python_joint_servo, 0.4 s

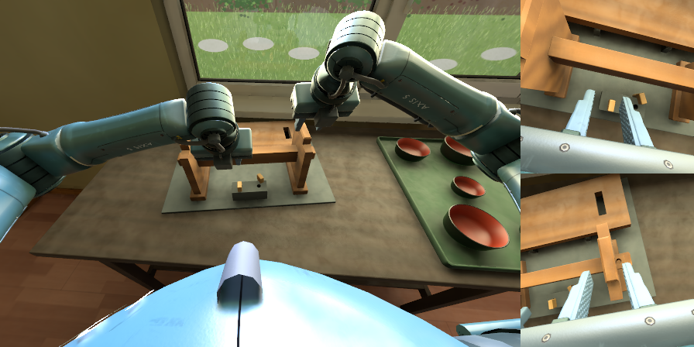R joints 79 39 -62 116 -118 102 66, 492 -148 220, 50 0 -87, 1 -100 0, 40. L joints 79 24 -76 116 -125 102 84, 454 45 154, 48 1 -88, 0 -100 -1, 34. Torso joints 279. Base. Camera 108 -6 477, 68 -5 -73, -7 -100 0
right.servo_j([1.377, 0.682, -1.083, 2.029, -2.060, 1.787, 1.150])
right.gripper.move(0.040)
left.servo_j([1.372, 0.416, -1.326, 2.027, -2.177, 1.779, 1.465])
left.gripper.move(0.034)
torso.move(0.279)
base.move(0.000, 0.000, 0.000)

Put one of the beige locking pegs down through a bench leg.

right.servo_j([1.377, 0.682, -1.081, 2.028, -2.060, 1.788, 1.150])
left.servo_j([1.281, 0.368, -1.414, 2.056, -2.281, 1.757, 1.560])
